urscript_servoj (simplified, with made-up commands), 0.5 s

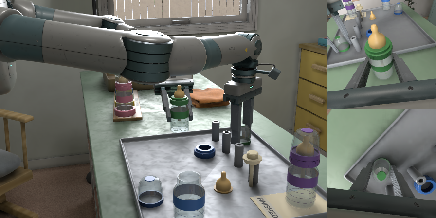R joints 81 35 -84 67 83 -88 89, 743 -314 22, 0 0 -100, -84 -54 0, 49. L joints 80 18 -101 83 139 -33 109, 609 -164 51, -13 -86 -50, -99 15 0, 57. Torso joints 614. Base. Camera 260 -1221 442, 26 91 -31, 96 -28 -2
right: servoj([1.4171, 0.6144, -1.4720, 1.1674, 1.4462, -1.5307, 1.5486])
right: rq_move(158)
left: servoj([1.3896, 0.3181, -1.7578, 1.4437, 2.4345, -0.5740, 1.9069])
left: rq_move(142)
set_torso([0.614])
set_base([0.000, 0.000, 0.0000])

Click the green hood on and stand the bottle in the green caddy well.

right: servoj([1.4993, 0.6374, -1.4357, 1.2879, 1.4858, -1.6438, 1.5282])
right: rq_move(172)
left: servoj([1.3898, 0.3186, -1.7578, 1.4448, 2.4345, -0.5735, 1.9070])
left: rq_move(155)
set_base([0.000, 0.000, -0.0004])
